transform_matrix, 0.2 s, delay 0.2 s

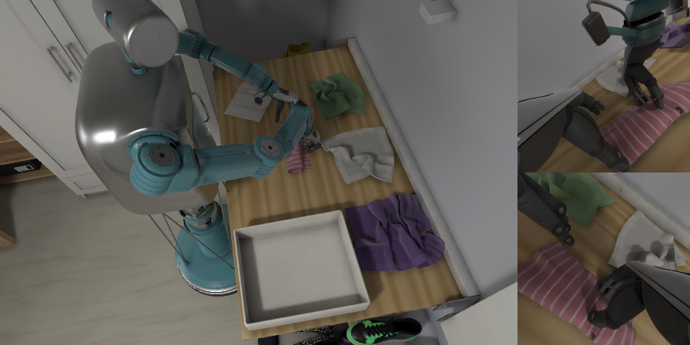R 451 88 807, -46 15 -88, 88 -6 -47, 40, tips 15 19 125, 21 74 126, 4 74 125. L 440 202 852, 2 -21 -98, -99 16 -5, 93, tips 15 7 125, 21 -101 126, 5 -101 126. Base. Camera 257 -713 1915, 1 55 -84, 98 -18 -11
right matrix: 0.121 0.880 -0.459 0.451 0.987 -0.057 0.152 0.088 0.108 -0.472 -0.875 0.807; gripper: 0.040; thumb: 0.015 0.019 0.125; index: 0.021 0.074 0.126; middle: 0.004 0.074 0.125
left matrix: -0.165 -0.986 0.018 0.440 -0.965 0.158 -0.211 0.202 0.205 -0.053 -0.977 0.852; gripper: 0.093; thumb: 0.015 0.007 0.125; index: 0.021 -0.101 0.126; middle: 0.005 -0.101 0.126
base: 0.000 0.000 0.000

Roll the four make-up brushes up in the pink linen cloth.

right matrix: 0.121 0.880 -0.460 0.451 0.987 -0.057 0.152 0.087 0.108 -0.472 -0.875 0.806; thumb: 0.015 0.021 0.124; index: 0.021 0.076 0.126; middle: 0.004 0.076 0.125
left matrix: -0.059 -0.997 0.053 0.432 -0.977 0.047 -0.210 0.168 0.207 -0.064 -0.976 0.843; gripper: 0.087; thumb: 0.015 0.004 0.125; index: 0.021 -0.100 0.126; middle: 0.005 -0.098 0.126
